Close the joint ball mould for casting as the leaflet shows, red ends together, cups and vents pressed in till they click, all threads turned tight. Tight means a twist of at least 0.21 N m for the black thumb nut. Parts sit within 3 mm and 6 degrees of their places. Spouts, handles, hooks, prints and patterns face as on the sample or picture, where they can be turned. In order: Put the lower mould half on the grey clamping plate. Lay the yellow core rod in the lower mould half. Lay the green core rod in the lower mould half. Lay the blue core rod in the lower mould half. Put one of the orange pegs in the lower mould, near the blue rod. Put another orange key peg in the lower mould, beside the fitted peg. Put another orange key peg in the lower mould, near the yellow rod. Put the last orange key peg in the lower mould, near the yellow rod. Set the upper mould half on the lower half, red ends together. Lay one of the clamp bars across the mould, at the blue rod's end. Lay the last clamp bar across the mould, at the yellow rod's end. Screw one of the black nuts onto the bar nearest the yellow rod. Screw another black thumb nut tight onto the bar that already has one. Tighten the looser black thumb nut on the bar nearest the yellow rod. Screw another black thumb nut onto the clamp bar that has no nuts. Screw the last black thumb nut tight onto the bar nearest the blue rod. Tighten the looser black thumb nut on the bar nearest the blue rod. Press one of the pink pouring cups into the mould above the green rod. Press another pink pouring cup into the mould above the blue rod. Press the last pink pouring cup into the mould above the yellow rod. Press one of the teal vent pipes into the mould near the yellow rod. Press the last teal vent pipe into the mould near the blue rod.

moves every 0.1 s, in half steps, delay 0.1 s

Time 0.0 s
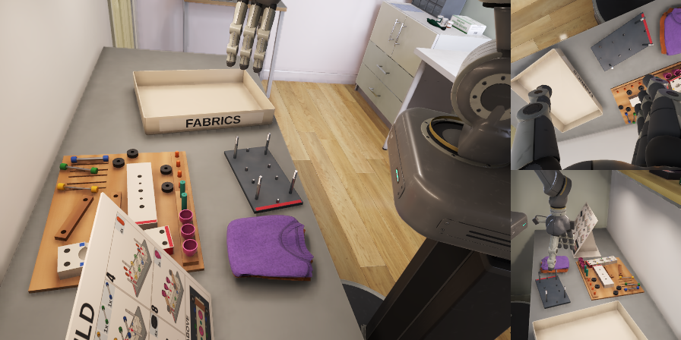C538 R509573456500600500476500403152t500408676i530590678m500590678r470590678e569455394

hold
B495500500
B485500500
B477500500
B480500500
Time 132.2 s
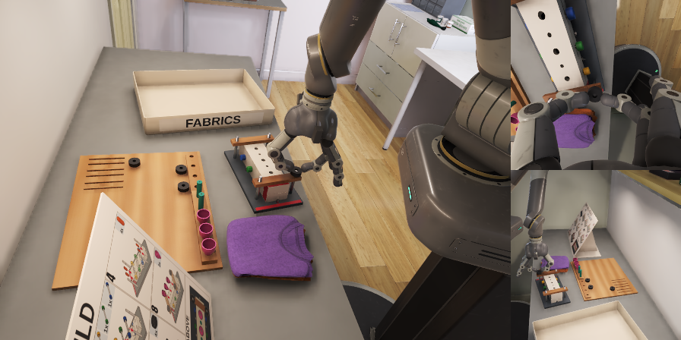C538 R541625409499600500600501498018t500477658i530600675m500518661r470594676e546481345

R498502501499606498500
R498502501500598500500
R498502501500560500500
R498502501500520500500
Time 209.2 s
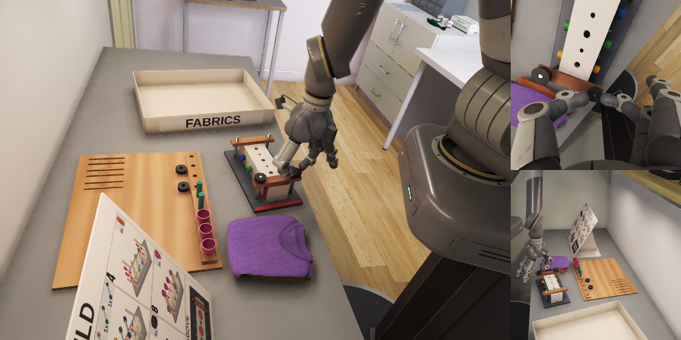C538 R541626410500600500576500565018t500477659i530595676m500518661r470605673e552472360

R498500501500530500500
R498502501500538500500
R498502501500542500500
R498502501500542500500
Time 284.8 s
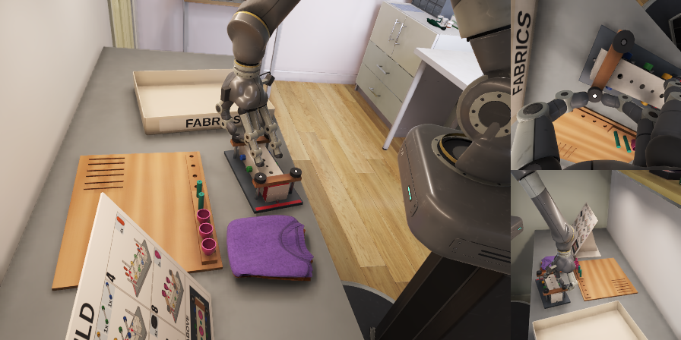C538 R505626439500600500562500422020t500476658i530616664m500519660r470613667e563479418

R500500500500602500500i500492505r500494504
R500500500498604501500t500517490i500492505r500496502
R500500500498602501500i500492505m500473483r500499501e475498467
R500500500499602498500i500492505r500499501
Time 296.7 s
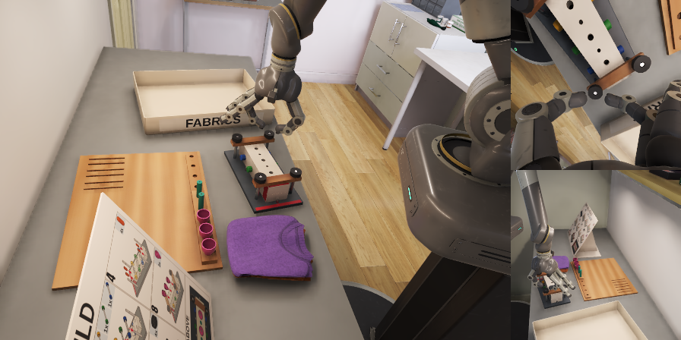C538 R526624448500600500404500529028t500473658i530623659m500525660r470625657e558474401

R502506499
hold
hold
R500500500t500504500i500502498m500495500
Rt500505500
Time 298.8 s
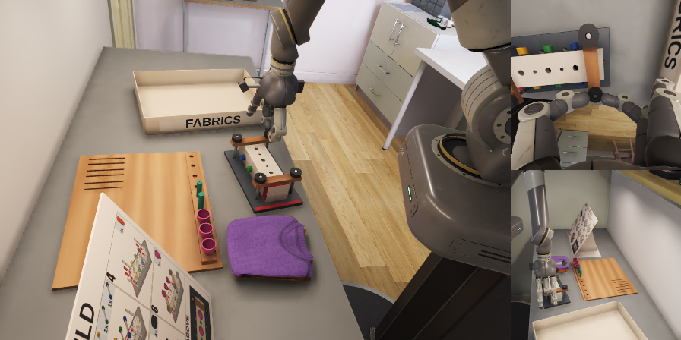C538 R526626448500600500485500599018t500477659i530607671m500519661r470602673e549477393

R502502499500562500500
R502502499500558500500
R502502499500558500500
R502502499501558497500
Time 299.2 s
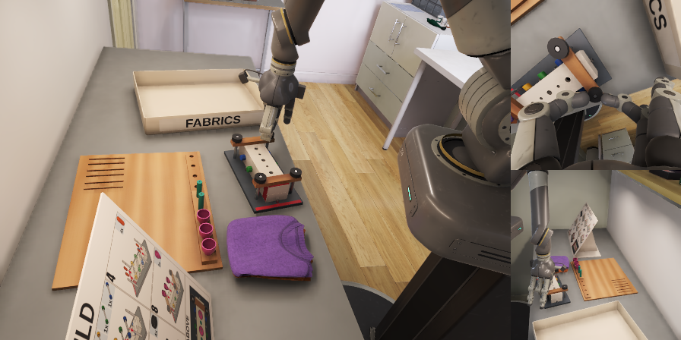C538 R526626448499600500533500594018t500477659i530606671m500519661r470598675e544480388

R502502499499558498500
R502502499500558500500
R502502499500558500500
R501502497500558500500
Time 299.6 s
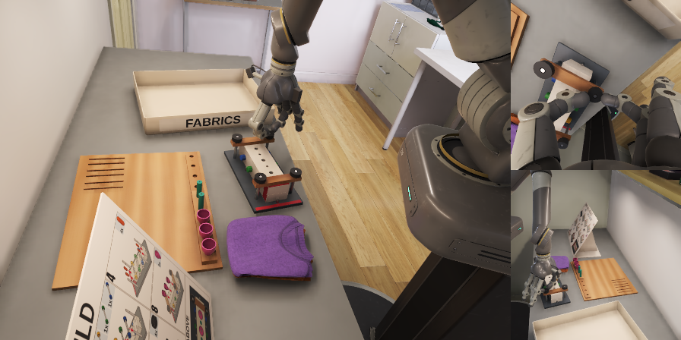C538 R526626448500600500571500570018t500477659i530606671m500519661r470598676e540483384

R501502497500558500500
R501502497500558500500
R501502497499558498500
R501502497499558498500
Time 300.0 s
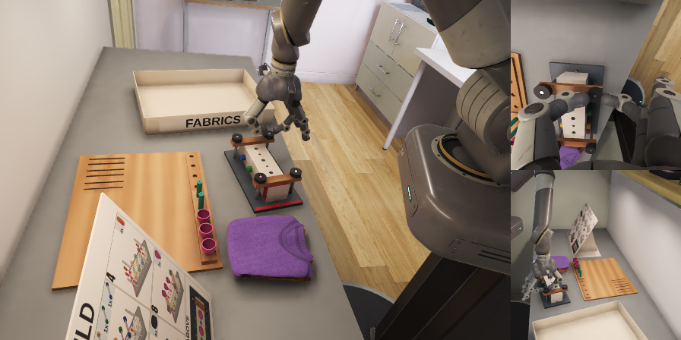C538 R526626448499600500595500533018t500477659i530606671m500519661r470598676e536486379

R499502498500560500500
R500502500500560500500
R499502498500556500500
R500502500500542500500
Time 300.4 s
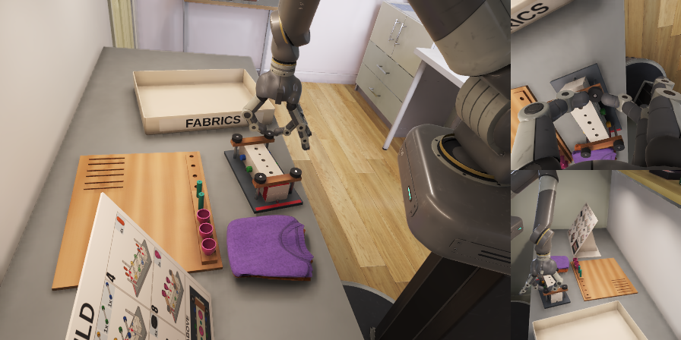C538 R526626448500600500599500489019t500477659i530606671m500519662r470598676e531491374

R500502500500528500500
R500502500500522500500
R499502498500520500500e489516487
R499500498499520498500
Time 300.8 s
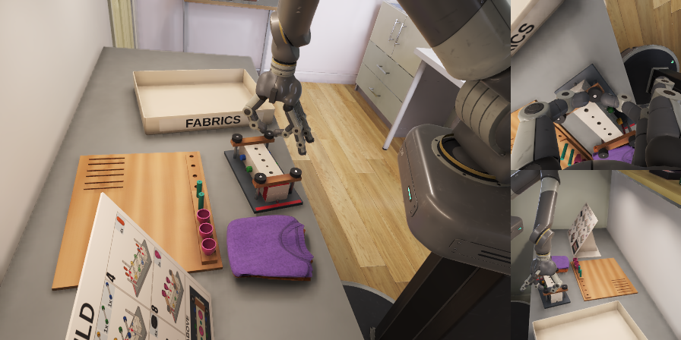C538 R526626448500600500594500467018t500477659i530606671m500518661r470598676e529494371

R500500500499522498500
R500500500500536500500
R500502500500548500500
R500500500500490500500
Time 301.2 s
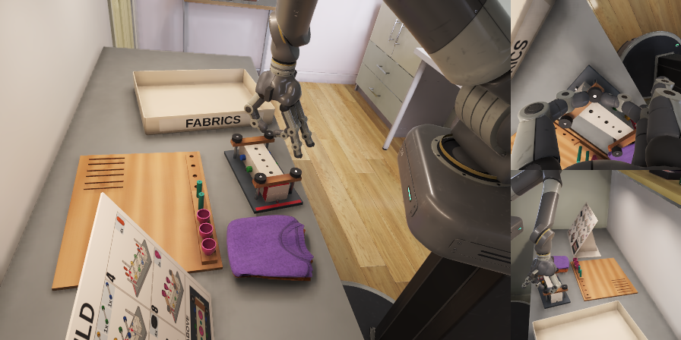C538 R526626448500600500585500447018t500477659i530606671m500519662r470598676e526498368

hold
R501500502
hold
hold
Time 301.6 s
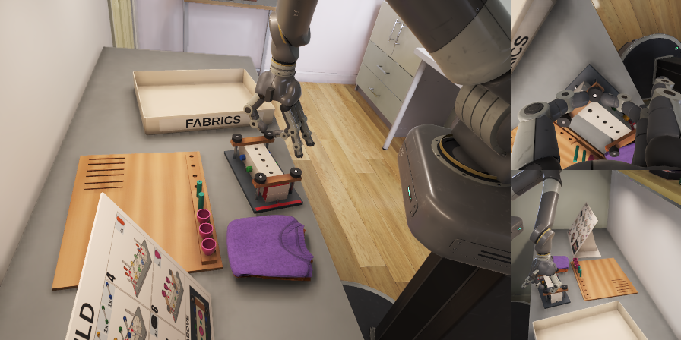C538 R526626447500600500589500454018t500477659i530606671m500518661r470598676e527497369

R501500502500514500500
R501500502500530500500
R501500502500538500500
R500500500500540500500
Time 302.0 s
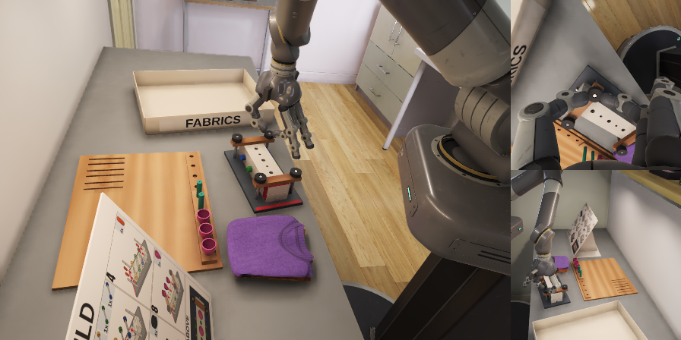C538 R526626448500600500582500442019t500477659i530606671m500519662r470598676e526498368

R499502498500542500500
R500502500500540500500
R500502500500524500500
R500502500500508500500
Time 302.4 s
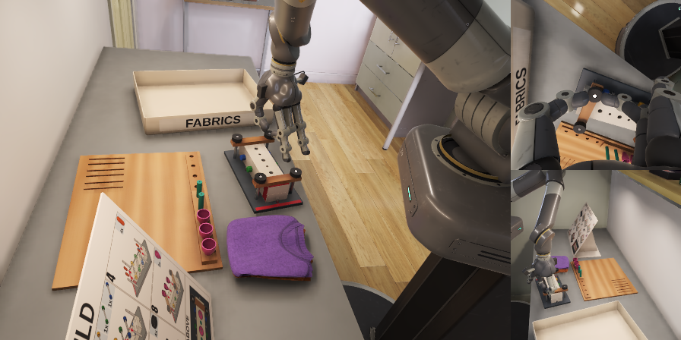C538 R527626447500600500562500422019t500477659i530606671m500519662r470598676e523503365

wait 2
Rt500510495i500501499m500485492
R500500500t500499500i500501500m500499500
Rt500498500m500501500
Rt500497500i500502499m500503500
Rt500496500m500505500
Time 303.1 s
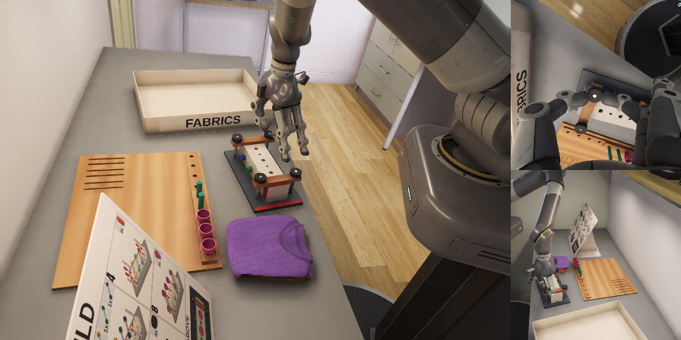C538 R527626447500600500561500421019t500476660i530605672m500518662r470598676e523503364

Rt500494499i500505497m500508499r500508496
Rt500497499i500511492m500506499r500515491
Ri500513490r500514491
Rt500501499m500501499r500517487
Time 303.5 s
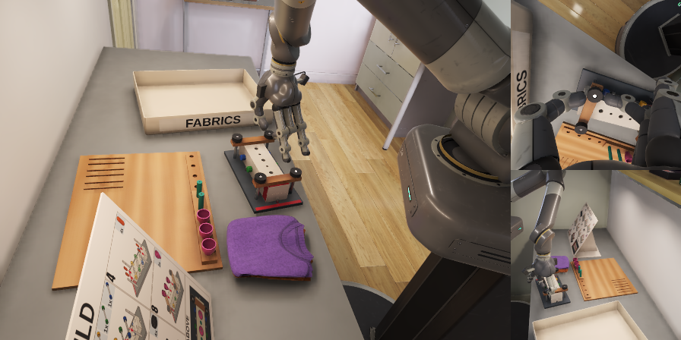C538 R526626447500600500561500421030t500471659i530611669m500525661r470605672e523503364

Ri500509493r500514489
Ri500508493
R500498500i500505496r500506495
R500490500i500503497
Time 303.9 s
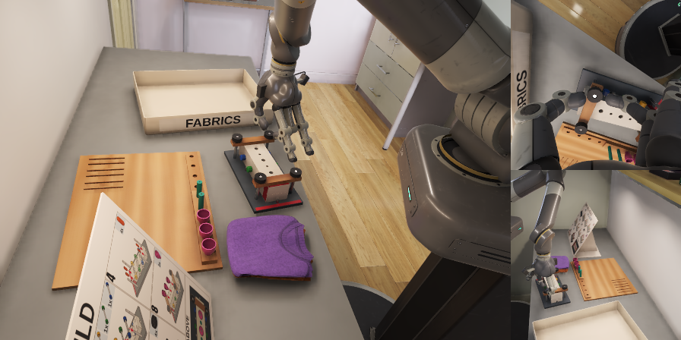C538 R526626447500600500561500421031t500472658i530621660m500526660r470622659e523503364

R499478498
R490468480500488500500i500501499
R474466450500466500500i500504496
R461470427500450500500
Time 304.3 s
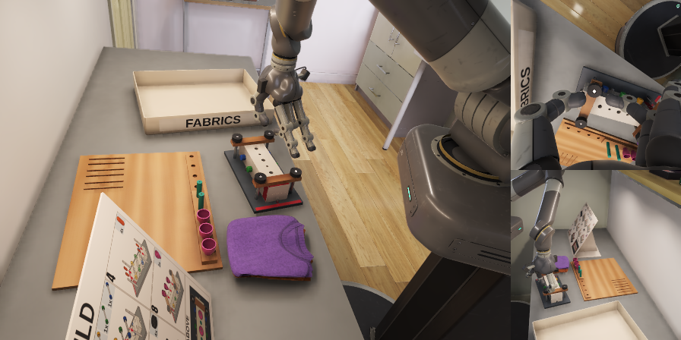C538 R526622446500600500564500423031t500472658i530621660m500526660r470624657e525500362

R455478415499442498500i500504496
R453488411499438498500i500504496
R453494409497438499500i500503497
R453496409497438499500
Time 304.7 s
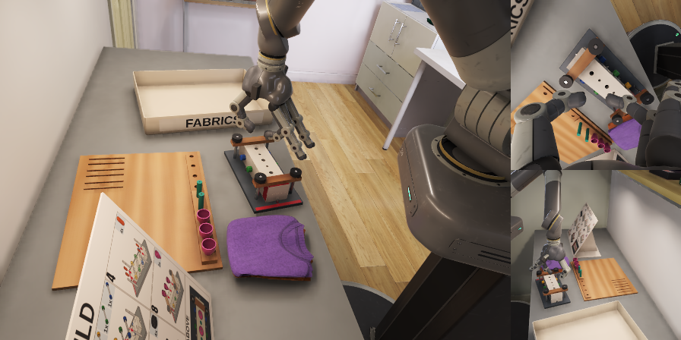C538 R516617428500600500590500457031t500472658i530622660m500526660r470625657e534491349

R453500411500438500500
R453504409500438500500
R453506409500438500500
R453510411499438498500
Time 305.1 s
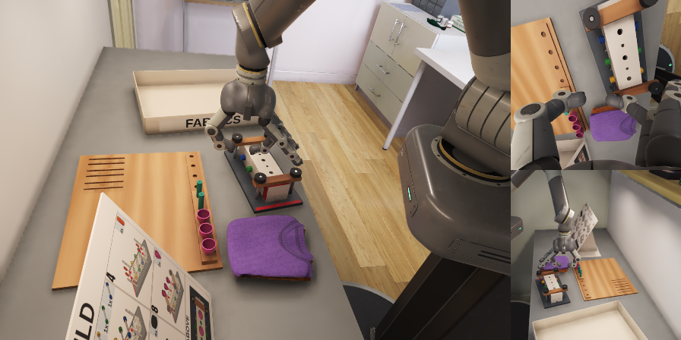C538 R506616407501600500600499504031t500472658i530621660m500526660r470625657e543486339

R453514409497438499500i500503497
R455520415498442501500
R460526423500446500500
R470532437500456500500i500503497
